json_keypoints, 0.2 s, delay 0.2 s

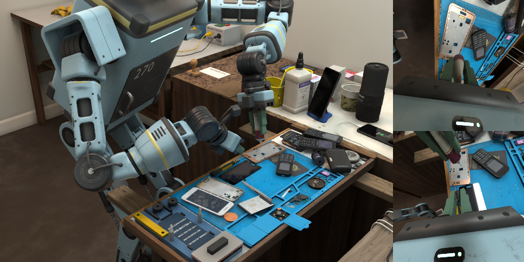R 435 -37 824, 19 71 -68, 96 -26 0, 11. L 461 58 851, 29 -24 -93, 90 -24 35, 23. Base. Camera 945 -1145 1535, -45 76 -47, 86 51 0
{"right": {"points": [412.3, -122.2, 905.6, 420.4, -33.1, 824.1, 450.1, -41.2, 824.0]}, "left": {"points": [426.2, 86.0, 961.9, 480.6, 52.3, 858.3, 442.2, 62.7, 843.4]}, "base": [0.0, 0.0, 0.000]}

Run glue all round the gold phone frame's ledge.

{"right": {"points": [412.4, -122.3, 905.4, 421.7, -33.7, 823.8, 448.9, -41.1, 823.7]}, "left": {"points": [429.3, 81.5, 956.7, 482.9, 47.9, 852.7, 445.9, 58.0, 838.5]}}
